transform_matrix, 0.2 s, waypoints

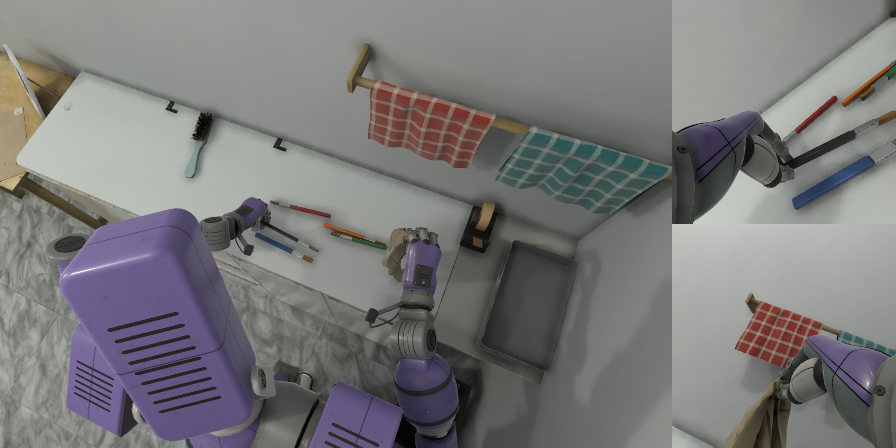R 460 -155 1097, 72 29 -63, 66 -1 75, 0, tips 15 42 125, 22 51 126, 5 48 126, -13 47 121. L 439 258 846, 8 -1 -100, -99 6 -8, 5, tips 15 -35 125, 21 -54 126, 3 -55 126, -13 -47 122. Base. Camera 144 -190 1965, 30 21 -93, 39 -92 -8
right matrix: -0.215 0.657 0.723 0.460 0.956 -0.009 0.293 -0.155 0.198 0.754 -0.626 1.097; gripper: 0.000; thumb: 0.015 0.042 0.125; index: 0.022 0.051 0.126; middle: 0.005 0.048 0.126; ring: -0.013 0.047 0.121
left matrix: -0.062 -0.995 0.081 0.439 -0.998 0.061 -0.013 0.258 0.008 -0.082 -0.997 0.846; gripper: 0.005; thumb: 0.015 -0.035 0.125; index: 0.021 -0.054 0.126; middle: 0.003 -0.055 0.126; ring: -0.013 -0.047 0.122
base: 0.000 0.000 0.000

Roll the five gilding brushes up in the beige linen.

right matrix: -0.216 0.656 0.723 0.460 0.956 -0.010 0.294 -0.155 0.200 0.754 -0.625 1.096; thumb: 0.018 0.064 0.115; index: 0.020 0.037 0.120; middle: 0.005 0.040 0.122
left matrix: -0.058 -0.996 0.067 0.438 -0.998 0.058 -0.011 0.259 0.007 -0.068 -0.998 0.842; gripper: 0.000; thumb: 0.016 -0.055 0.118; index: 0.020 -0.042 0.121; middle: 0.004 -0.047 0.122
